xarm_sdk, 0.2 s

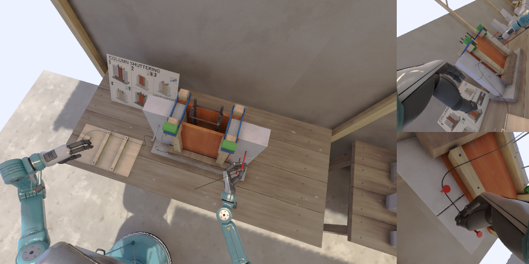R 712 -415 274, 79 -56 23, 59 80 -6, 0, tips 14 44 124, 23 49 125, 5 48 125. L 556 236 363, 50 -28 -82, -57 61 -56, 66, tips 15 -6 125, 21 -87 126, 4 -87 126. Base. Camera 460 -259 1203, 35 8 -93, 29 -96 2
right.set_servo_cartesian([712.0, -414.9, 274.1, -14.4, 76.3, -50.3])
right.set_gripper_position(0)
right.move_thumb(14.5, 44.0, 123.9)
right.move_index(22.9, 49.1, 125.3)
right.move_middle(4.6, 47.8, 125.1)
left.set_servo_cartesian([555.9, 235.8, 363.4, -145.9, 8.1, -131.3])
left.set_gripper_position(583)
left.move_thumb(15.4, -6.1, 124.6)
left.move_index(21.2, -87.1, 125.8)
left.move_middle(4.5, -86.9, 125.6)
base.move(0.0, 0.0, 0.0)

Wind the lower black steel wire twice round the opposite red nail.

right.set_servo_cartesian([700.9, -383.1, 266.4, -48.8, 62.2, -78.8])
right.move_thumb(16.5, 59.1, 117.7)
right.move_index(20.1, 38.3, 120.7)
right.move_middle(4.9, 43.0, 122.7)
left.set_servo_cartesian([555.8, 235.9, 363.3, -145.9, 8.1, -131.3])
left.set_gripper_position(586)
left.move_thumb(15.0, -5.4, 124.6)
left.move_index(21.2, -87.4, 125.7)
left.move_middle(4.6, -87.0, 125.6)
